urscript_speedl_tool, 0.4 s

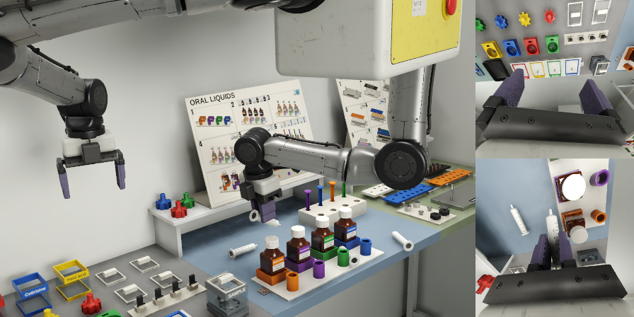R 39 484 1182, 11 99 8, 56 1 -83, 17. L -300 327 985, 0 100 0, 93 0 37, 94. Base. Camera 1486, -1 28 96, 100 5 0

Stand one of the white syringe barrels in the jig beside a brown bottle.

speedl(in_tool([0.003, 0.157, -0.049, 0.05, -1.39, 0.26]), a=5) # right
rq_move(255) # right
speedl(in_tool([0.000, 0.000, 0.000, 0.00, 0.00, 0.00]), a=5) # left
rq_move(0) # left
set_base([0.000, 0.000, 0.000])
